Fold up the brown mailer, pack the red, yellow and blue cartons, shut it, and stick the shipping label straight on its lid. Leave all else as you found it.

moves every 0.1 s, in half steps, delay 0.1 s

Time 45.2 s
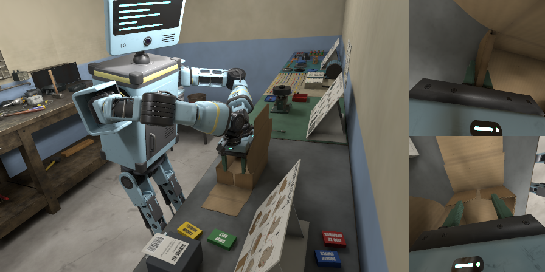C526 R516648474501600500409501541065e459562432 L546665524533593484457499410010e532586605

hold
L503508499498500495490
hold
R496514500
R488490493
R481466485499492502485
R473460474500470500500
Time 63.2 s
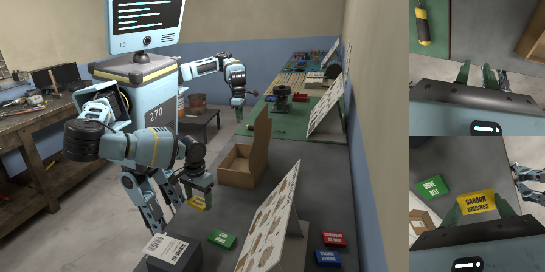C526 R483649436500600500422500562073e420567407 L532633571500600500459501409030e520569646

R553474591501494498500
R554474592500492500500
R554476592500492500500
R554474592500492500500
R554476589500494500500e580484554
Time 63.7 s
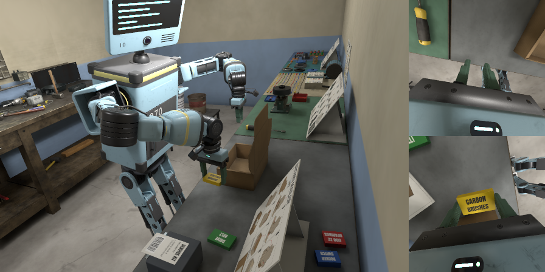C526 R497642460500600500418501557073e442564418 L532633571500600500459501409030e520569646

R555478590502492501500e577486559
R557482591501492498500e573494563
R559486592501492498500e569498570
R558492589500492500500e567502576
R560494590500492500500
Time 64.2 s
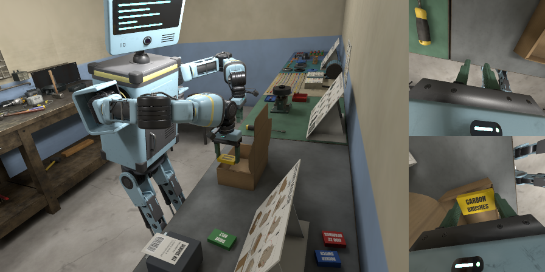C526 R513637485500600500414500550073e462562436 L532633571501600500459501409030e520569646

R562498589501494498500
R563498588501494498500
R559500583500492500500
R555500578501492498500
R545500564
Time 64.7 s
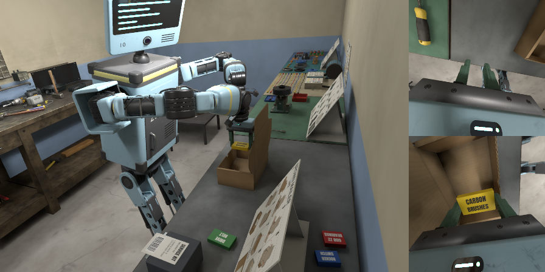C526 R530637509499600500410499545073e476567460 L532633571500600500459501409030e520569646

R534502546501496498500
R519500524
L500500500
hold
hold
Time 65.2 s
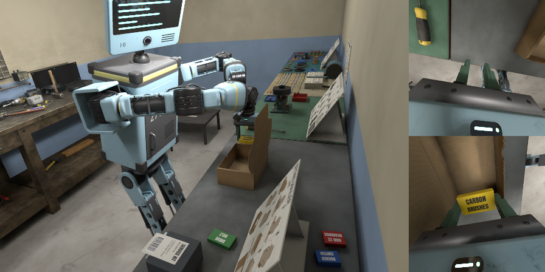C526 R536637517500600501409500542073e478568468 L532633571500600500459501409030e520569646

hold
hold
R501530498
R499562497
R498580499
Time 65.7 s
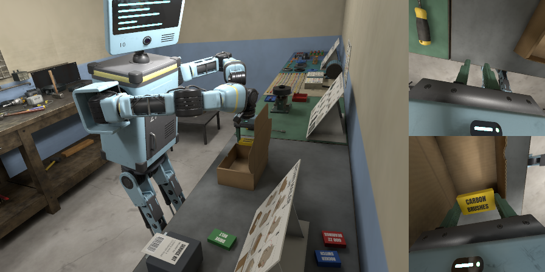C526 R536644517500600501409500542073e478572468 L532633571500600500459501409030e520569647

R501578498
R500574500
R499568502
R500554500
R500538500500500500516
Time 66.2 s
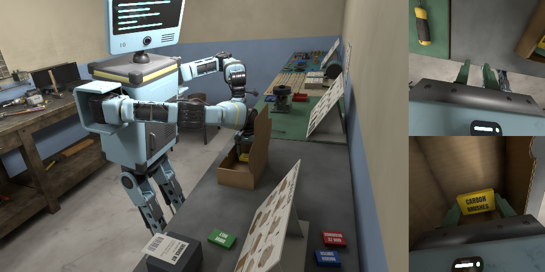C526 R536661516500600500409500542073e478582471 L532633571500600500459501409030e520569647

R500520500
hold
hold
R500500500
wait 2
R500462500
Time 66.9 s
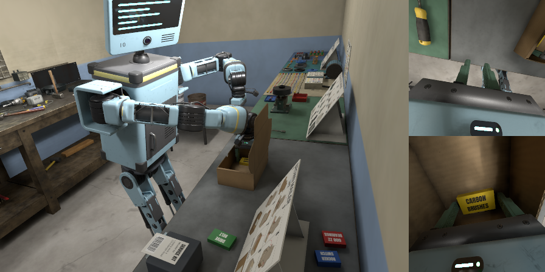C526 R536665516500600500409500542089e478585472 L532633571500600500459501409030e520569647

R500424500
R501400498e500432484
R495400493e497432480
R478412470502502501500e485442448
R458438444504506500497
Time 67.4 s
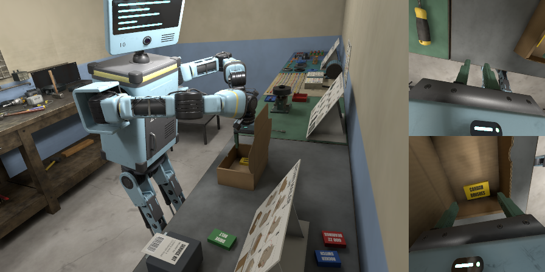C526 R535643516501600501409500542089e478572468 L532633571500600500459500409030e520569647

R446464424507506499500
R438480413507506499500
R437488412507506499500
R437488412509508500497
R438490411509508500500
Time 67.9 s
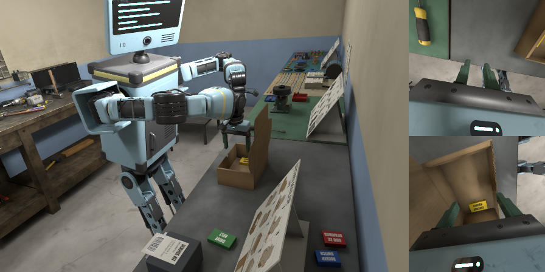C526 R519635495503600507412499548083e466564442 L532633571500600500459500409030e520569647

R439490409509506500500e419492414
R443490409509508500500e413494422
R446488408512510500495e407502428
R451488407514512499500
R452490405516514500496
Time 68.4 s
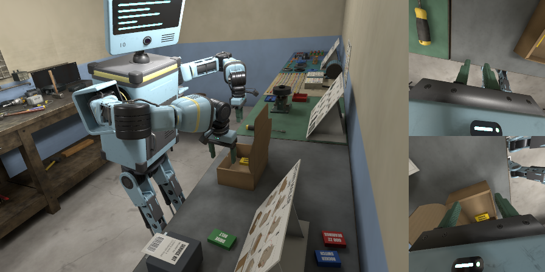C526 R502632468505598518417494555078e438564415 L532633571500600500459500409030e520569647

R457488405517514498500
R459488404517516498497
R461488405519516499500
R462486403519516499496e410510480
R462486403517514498500e418508487
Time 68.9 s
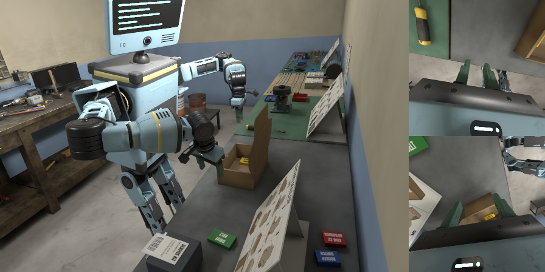C526 R491628442511594533426485565067e411568405 L532633571500600500459500409030e520569647

R463484402518514496497e427510492
R462482403520516497500e437510495
R463474406519516499496
R462468408519516499500
R463460411520518497495
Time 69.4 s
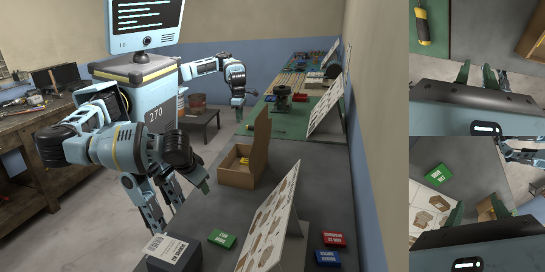C526 R480622416520586547435475572060e394571404 L532633571500600500459500409030e520569647

R463454413523520496500
R464448416523520496496
R465442419523518496500
R466436422524518497496
R466434424524520497500
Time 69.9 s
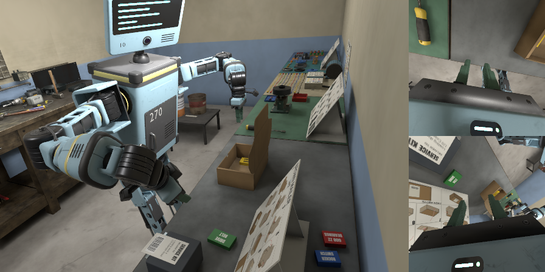C526 R470607393533573560447461576047e390571404 L532633571500600500459500409030e520569647

R469436428522520498497
R471442436519516499500
R477454451514512499500
R488474473508508498500
R498492492503502499500
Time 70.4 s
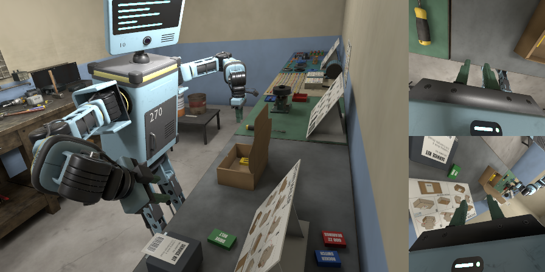C526 R463593378543562566457451575044e394569404 L532633571500600500459501409030e520569647

hold
hold
hold
hold
B500499502
B500496507
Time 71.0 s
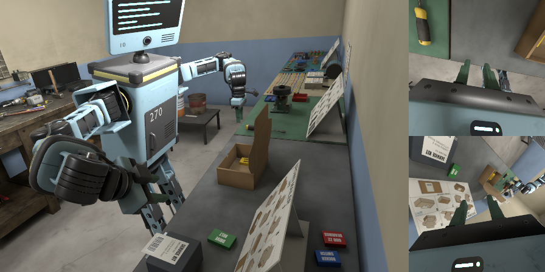C526 R463593378543562566456450575044e395569404 L532633571500600500459501409030e520569647

B499491514
B499485522
B498480529
B498476535
B498473541
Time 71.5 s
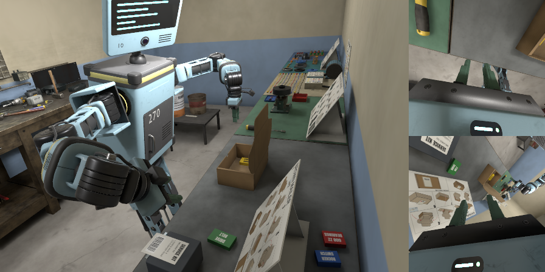C526 R474593375537562569450450571044e404569395 L525633573500600500467500405030e506569648

B499470547
B498467551
B498464554
B498463555
B498463556
